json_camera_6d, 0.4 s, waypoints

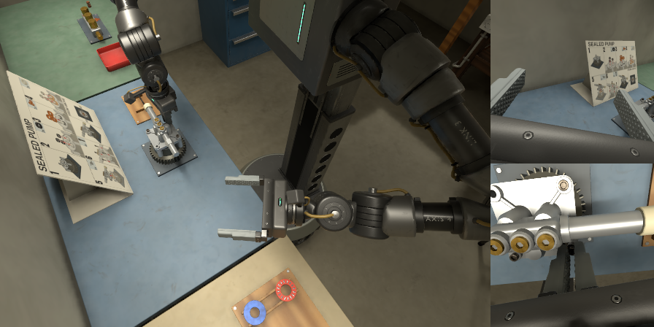R -258 -146 978, -2 54 84, -63 -66 41, 8. L -36 87 613, -100 -3 9, 8 -81 58, 110. Base. Camera 868, 1 -54 -84
{"right": {"position": [-0.258, -0.146, 0.978], "rotation": [-0.777, 0.525, -0.348, -0.630, -0.661, 0.408], "gripper": 0.008}, "left": {"position": [-0.036, 0.087, 0.613], "rotation": [-0.056, -0.584, -0.810, 0.082, -0.811, 0.579], "gripper": 0.110}, "base": [0.000, 0.000, 0.000]}

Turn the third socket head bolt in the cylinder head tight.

{"right": {"position": [-0.256, -0.146, 0.977], "rotation": [-0.956, -0.252, 0.149, 0.293, -0.804, 0.518], "gripper": 0.000}, "left": {"position": [-0.036, 0.086, 0.613], "rotation": [-0.055, -0.584, -0.810, 0.082, -0.811, 0.579], "gripper": 0.110}, "base": [0.000, 0.000, 0.000]}
